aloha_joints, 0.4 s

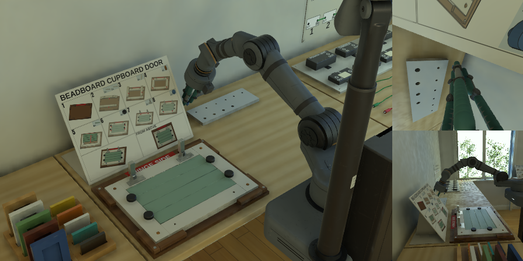R joints 31 -33 54 66 -13 35 -152, 814 -79 839, 50 -3 -87, 48 84 25, 18. Torso joints 664. Base. Camera -550 945 1906, 64 -50 -58, -62 -79 0
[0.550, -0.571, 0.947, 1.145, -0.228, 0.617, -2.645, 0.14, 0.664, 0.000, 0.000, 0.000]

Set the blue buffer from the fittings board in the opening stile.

[0.656, -0.763, 0.671, 1.524, -0.438, 0.632, -2.163, 0.11, 0.665, 0.000, 0.000, 0.000]
